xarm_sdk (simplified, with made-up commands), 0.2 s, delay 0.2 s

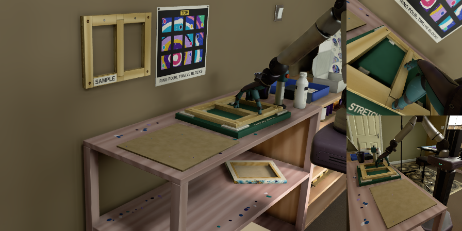R 566 -249 59, 3 -2 -100, 100 -9 3, 96, tips 15 -13 122, 24 106 124, 7 105 126, -10 41 65, -22 39 60. Base. Camera -258 1335 584, 58 -75 -31, -78 -62 3
arm.set_servo_cartesian([565.8, -249.1, 58.9, 178.4, 1.0, 84.9])
arm.set_gripper_position(850)
arm.move_thumb(15.1, -13.5, 121.9)
arm.move_index(24.0, 105.8, 124.1)
arm.move_middle(6.6, 105.2, 125.8)
arm.move_ring(-10.1, 40.7, 65.5)
arm.move_little(-21.7, 39.1, 59.7)
base.move(0.0, 0.0, 0.0)

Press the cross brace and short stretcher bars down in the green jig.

arm.set_servo_cartesian([563.1, -246.8, 34.5, 177.1, -0.2, 85.0])
arm.set_gripper_position(845)
arm.move_thumb(15.6, -8.0, 123.1)
arm.move_middle(5.7, 113.4, 126.5)
arm.move_ring(-10.1, 40.7, 65.6)
arm.move_little(-21.5, 39.1, 59.7)
base.move(0.1, 0.0, 0.0)
